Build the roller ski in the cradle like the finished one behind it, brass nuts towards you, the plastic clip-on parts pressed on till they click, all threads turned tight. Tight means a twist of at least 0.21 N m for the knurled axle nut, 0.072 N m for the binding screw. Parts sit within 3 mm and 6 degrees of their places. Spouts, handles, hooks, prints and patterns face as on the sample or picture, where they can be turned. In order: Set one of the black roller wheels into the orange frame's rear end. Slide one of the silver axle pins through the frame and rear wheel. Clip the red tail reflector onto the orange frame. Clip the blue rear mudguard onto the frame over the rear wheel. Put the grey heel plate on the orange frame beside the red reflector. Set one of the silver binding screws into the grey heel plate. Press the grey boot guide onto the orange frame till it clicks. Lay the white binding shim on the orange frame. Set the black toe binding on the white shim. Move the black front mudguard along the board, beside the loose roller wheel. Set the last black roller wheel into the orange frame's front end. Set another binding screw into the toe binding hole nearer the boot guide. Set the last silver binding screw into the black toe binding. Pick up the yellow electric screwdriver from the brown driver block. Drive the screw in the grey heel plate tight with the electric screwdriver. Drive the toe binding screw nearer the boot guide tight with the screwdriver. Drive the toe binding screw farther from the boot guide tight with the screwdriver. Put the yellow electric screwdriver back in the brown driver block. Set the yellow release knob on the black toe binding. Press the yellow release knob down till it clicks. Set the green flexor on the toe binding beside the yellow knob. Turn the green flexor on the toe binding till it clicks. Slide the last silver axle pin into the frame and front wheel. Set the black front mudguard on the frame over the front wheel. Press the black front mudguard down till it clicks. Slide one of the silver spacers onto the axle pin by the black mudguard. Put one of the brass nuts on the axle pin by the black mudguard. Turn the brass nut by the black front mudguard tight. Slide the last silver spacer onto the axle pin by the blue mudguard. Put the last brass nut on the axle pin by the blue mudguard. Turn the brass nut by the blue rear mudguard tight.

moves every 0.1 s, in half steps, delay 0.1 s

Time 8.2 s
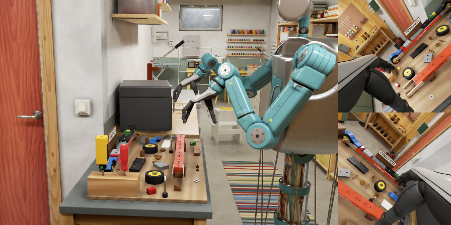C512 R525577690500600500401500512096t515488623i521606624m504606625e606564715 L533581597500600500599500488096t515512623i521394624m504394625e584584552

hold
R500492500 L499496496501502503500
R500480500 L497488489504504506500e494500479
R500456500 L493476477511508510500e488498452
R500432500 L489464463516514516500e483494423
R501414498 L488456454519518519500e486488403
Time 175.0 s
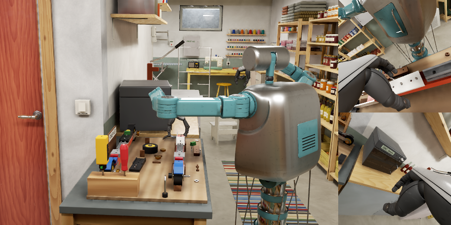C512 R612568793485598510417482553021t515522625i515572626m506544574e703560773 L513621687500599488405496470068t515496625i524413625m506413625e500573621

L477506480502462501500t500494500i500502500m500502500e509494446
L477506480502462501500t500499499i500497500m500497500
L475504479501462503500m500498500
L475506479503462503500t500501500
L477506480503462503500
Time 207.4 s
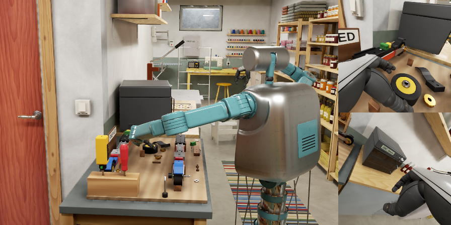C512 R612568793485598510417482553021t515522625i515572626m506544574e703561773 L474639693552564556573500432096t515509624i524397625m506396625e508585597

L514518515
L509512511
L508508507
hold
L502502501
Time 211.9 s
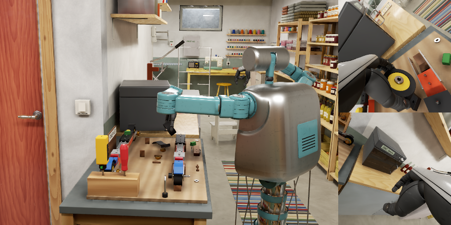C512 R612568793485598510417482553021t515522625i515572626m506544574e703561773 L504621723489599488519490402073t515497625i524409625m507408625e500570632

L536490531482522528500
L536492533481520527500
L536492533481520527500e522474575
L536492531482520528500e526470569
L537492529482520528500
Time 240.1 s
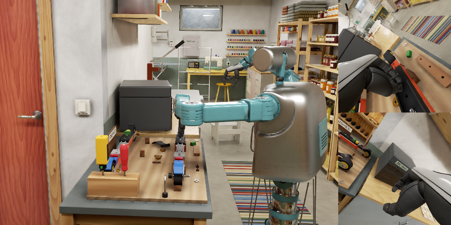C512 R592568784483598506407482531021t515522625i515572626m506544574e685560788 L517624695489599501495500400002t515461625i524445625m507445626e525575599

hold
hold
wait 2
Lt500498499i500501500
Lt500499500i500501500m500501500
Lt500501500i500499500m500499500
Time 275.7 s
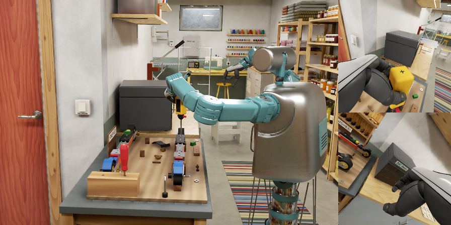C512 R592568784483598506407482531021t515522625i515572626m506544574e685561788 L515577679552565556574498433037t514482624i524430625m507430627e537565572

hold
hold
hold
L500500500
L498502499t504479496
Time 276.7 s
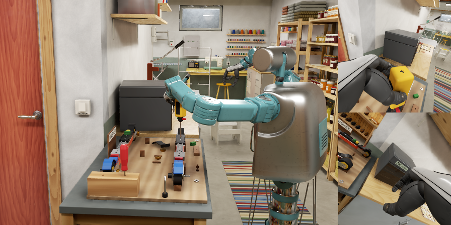C512 R592568784483598506407482531021t515522625i515572626m506544574e685561788 L514581681552565555574498433037t515482624i524430625m507431627e536566573

L500502500
hold
hold
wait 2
L500496500
L500494500
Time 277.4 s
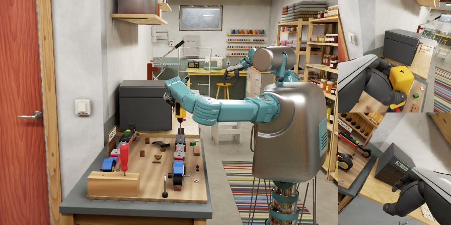C512 R592568784483598506407482531021t515522625i515572626m506544574e685561788 L514581681552565555574498433037t515482624i524430625m507431627e536566573

hold
L500498500
L499500502
L499502502
hold
hold
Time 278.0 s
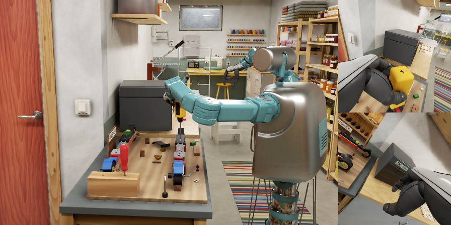C512 R592568784483598506407482531021t515522625i515572626m506544574e685561788 L514581681552565555574498433037t515482624i524430625m507431627e536566573

hold
L498502499
L498506499
L498508499
L500508500
Lt501479496m499510496
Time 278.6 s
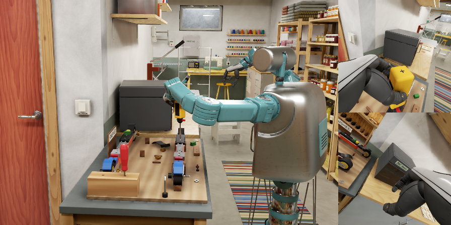C512 R592568784483598506407482531021t515522625i515572626m506544574e685561788 L514582681552565555574498433037t516482624i524430625m507431626e536567573

hold
hold
hold
hold
hold
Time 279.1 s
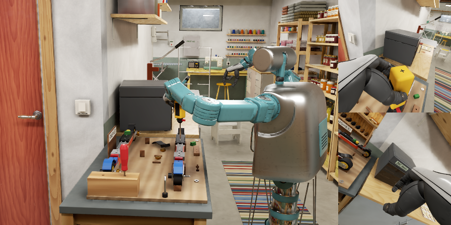C512 R592568784483598506407482531021t515522625i515572626m506544574e685561788 L514582681552565556574498433037t516482625i524430625m507431626e536567573

hold
L501506498
Lt499479496i499509498
hold
hold
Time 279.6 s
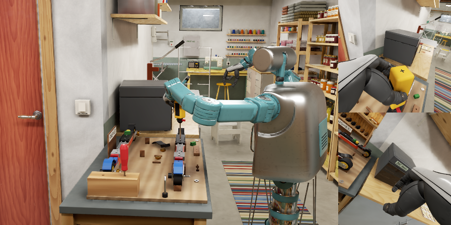C512 R592568784483598506407482531021t515522625i515572626m506544574e685561788 L514582681552565556574498433037t516482625i524430625m507431626e536567573

hold
hold
hold
hold
hold
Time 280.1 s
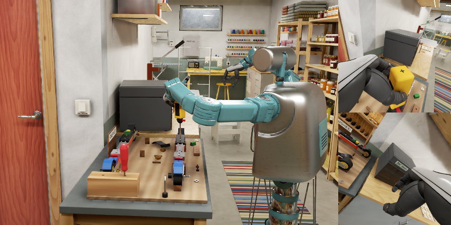C512 R592568784483598506407482531021t515522625i515572626m506544574e685561788 L514582681552565556574498433037t516482625i524430625m507431626e536567573

L500508500
hold
hold
hold
hold
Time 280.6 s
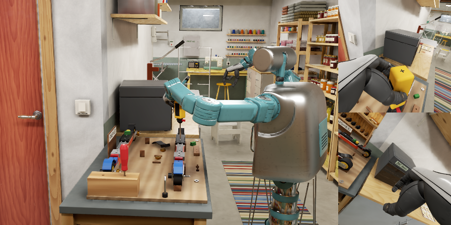C512 R592568784483598506407482531021t515522625i515572626m506544574e685561788 L514582681552565556574498433037t516482625i524430625m507431626e536567573

hold
Lt498479496i499509498
hold
hold
hold
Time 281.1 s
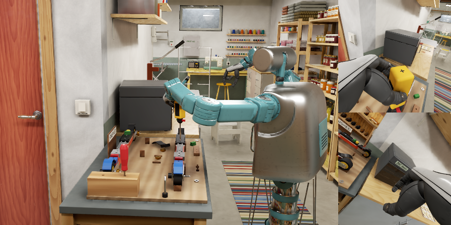C512 R592568784483598506407482531021t515522625i515572626m506544574e685561788 L514583681552565556574498433037t516482625i524430625m507431626e536567573

L502508501
hold
hold
hold
hold
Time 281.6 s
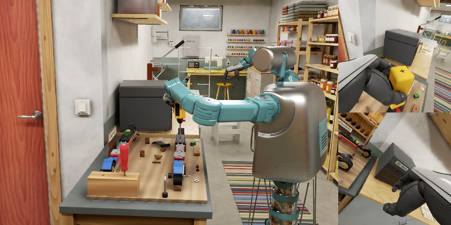C512 R592568784483598506407482531021t515522625i515572626m506544574e685561788 L514583681552565556574498433037t515482625i524430625m507431626e536567573

hold
hold
hold
hold
L500508500
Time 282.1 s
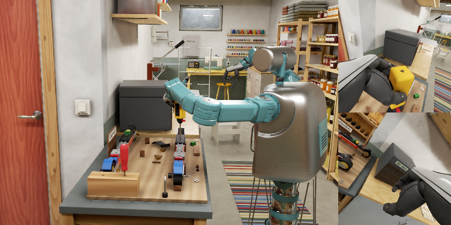C512 R592568784483598506407482531021t515522625i515572626m506544574e685561788 L514583681552565556574498433037t515482625i524430625m507431626e536567573

hold
hold
hold
hold
hold
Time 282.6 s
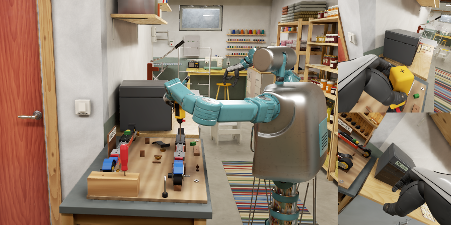C512 R592568784483598506407482531021t515522625i515572626m506544574e685561788 L514583681552565556574498433037t515482625i524430625m507431626e536567573

hold
L500508500
hold
hold
hold
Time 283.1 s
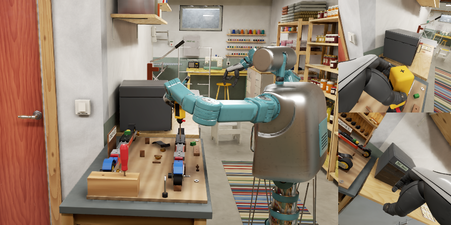C512 R592568784483598506407482531021t515522625i515572626m506544574e685561788 L514583681552565556574498433037t515482625i524430625m507431626e536567573

hold
hold
hold
hold
L500508500
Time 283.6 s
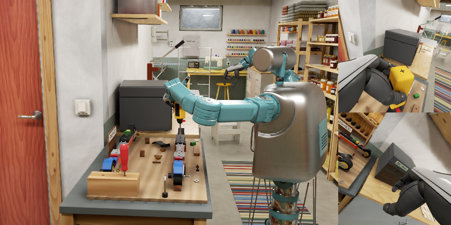C512 R592568784483598506407482531021t515522625i515572626m506544574e685561788 L514583681552565556574498433037t515482625i524430625m507431626e536567573

hold
hold
hold
Lt497479496m500509497
hold
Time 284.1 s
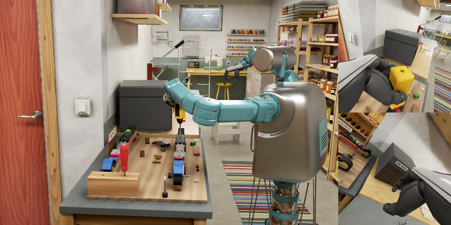C512 R592568784483598506407482531021t515522625i515572626m506544574e685561788 L514583681552565556574498433037t515482625i524430625m507431626e536567573

hold
hold
hold
hold
hold
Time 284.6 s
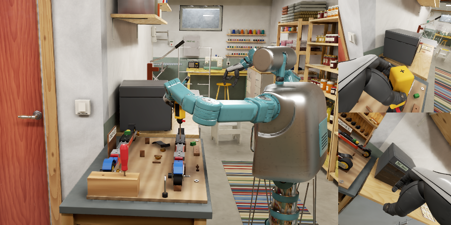C512 R592568784483598506407482531021t515522625i515572626m506544574e685561788 L514583681552565556574498433037t515482625i524430625m507431626e536567573

hold
L500508500
hold
hold
hold
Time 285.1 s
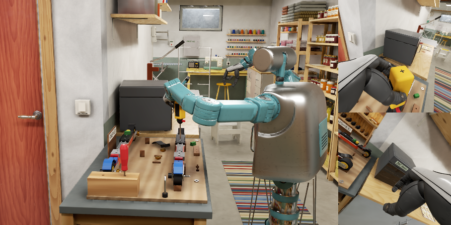C512 R592568784483598506407482531021t515522625i515572626m506544574e685561788 L514583681552565555574498433037t515482625i524430625m507431626e536567573

hold
hold
hold
L500508500
hold
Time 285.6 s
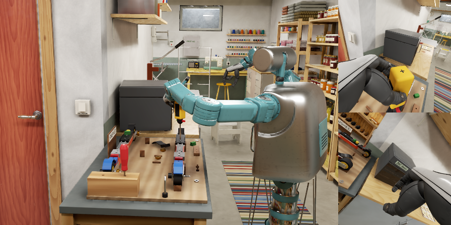C512 R592568784483598506407482531021t515522625i515572626m506544574e685561788 L514583681552565555574498433037t515482625i524430625m507431626e536567573

hold
hold
hold
hold
L500508500
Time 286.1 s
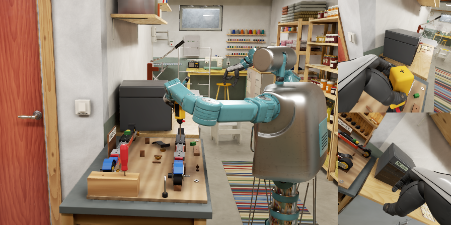C512 R592568784483598506407482531021t515522625i515572626m506544574e685561788 L514583681552565555574498433037t515482625i524430625m507431626e536567573

hold
hold
hold
hold
Lt499479496
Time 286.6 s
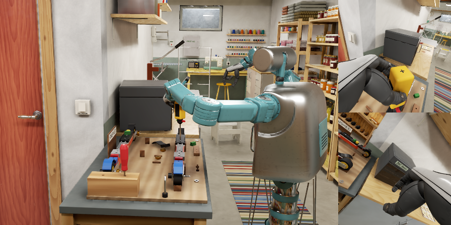C512 R592568784483598506407482531021t515522625i515572626m506544574e685561788 L514583681552565555574498433037t515482625i524430625m507431626e536567573

L500508500
hold
hold
hold
L500508500
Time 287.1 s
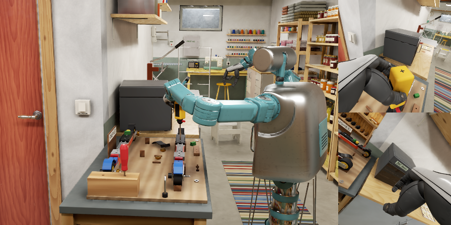C512 R592568784483598506407482531021t515522625i515572626m506544574e685561788 L514583681552565555574498433037t515482625i524430625m507431626e536567573

hold
hold
hold
hold
hold
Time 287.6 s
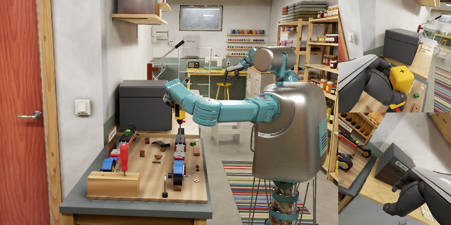C512 R592568784483598506407482531021t515522625i515572626m506544574e685561788 L514584681552565555574498433037t515482625i524430625m507431626e536567573

hold
hold
L500508500
hold
hold
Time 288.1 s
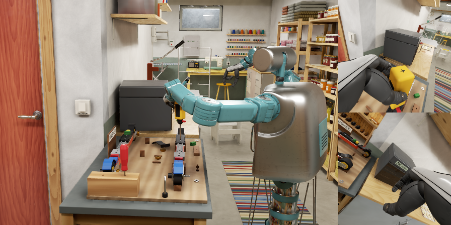C512 R592568784483598506407482531021t515522625i515572626m506544574e685561788 L514584681552565556574498433037t516482625i524430625m507431626e536567573

hold
Lt495479495i499510498
hold
L501504498
L501500498
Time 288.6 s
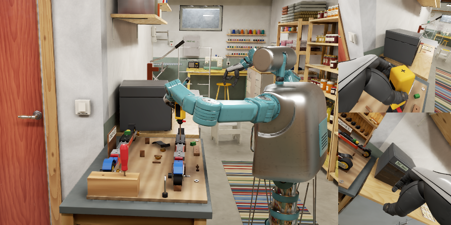C512 R592568784483598506407482531021t515522625i515572626m506544574e685561788 L514584682551565556575498434037t518483625i524430625m507432625e536567573

L501498498
L501494498
hold
hold
hold
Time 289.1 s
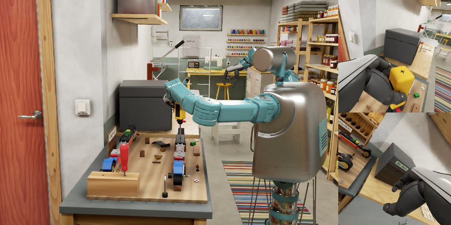C512 R592568784483598506407482531021t515522625i515572626m506544574e685561788 L514583681552565555574498433037t515483625i524430625m507431626e536567573

hold
L500500500
L500502500
L500504500
L500506500
hold
L500506500
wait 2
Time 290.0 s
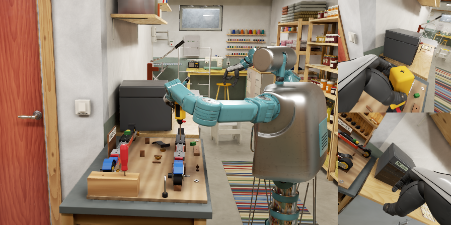C512 R592568784483598506407482531021t515522625i515572626m506544574e685561788 L514584681552565556574498433037t515483625i524430625m507431626e536567573

hold
L500508500
hold
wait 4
Lt496479495m500508498
L502508501
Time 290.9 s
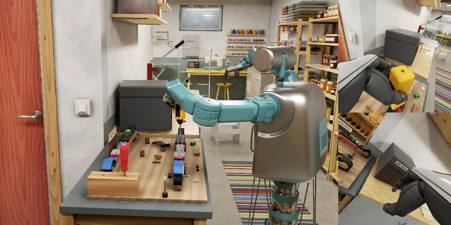C512 R592568784483598506407482531021t515522625i515572626m506544574e685561788 L514584681551565556575498433037t517483625i524430625m507432625e536567573

hold
Lt493478495m500506499
hold
L501504498
L501500498t491478495
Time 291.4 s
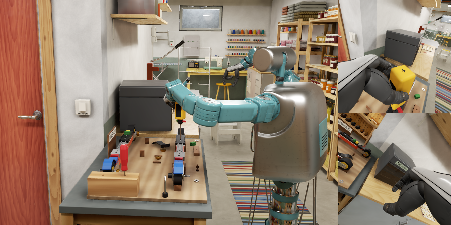C512 R592568784483598506407482531021t515522625i515572626m506544574e685561788 L514584682551565557575499434037t518484625i524430625m507433625e536567573

L501496498
L501494498
hold
hold
hold
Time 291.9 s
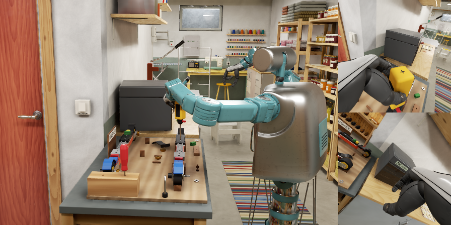C512 R592568784483598506407482531021t515522625i515572626m506544574e685561788 L514583681551565556575498434037t514483625i524430625m507431626e536567573

hold
hold
L500502500
L500504500
L500508500
L500510500
